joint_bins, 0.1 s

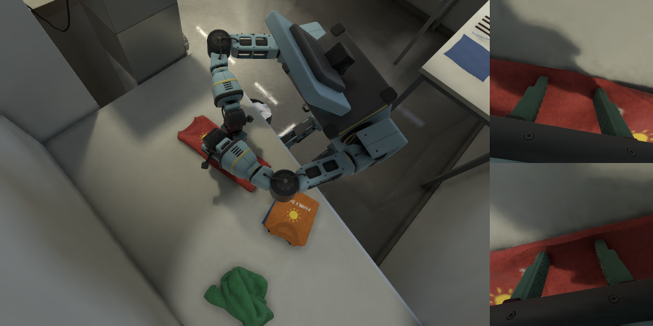R joints 126 28 -106 113 86 -76 58, 446 -90 16, 1 -1 -100, -45 90 -1, 60. L joints 116 3 -93 70 85 -84 -86, 553 -37 17, 0 -1 -100, 44 -90 1, 60. Torso joints 312. Base. Camera 717 409 1117, -23 -32 -92, -90 42 8

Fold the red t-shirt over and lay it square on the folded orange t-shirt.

128 128 128 128 128 128 128 138 128 128 128 128 128 128 128 138 128 128 128 128
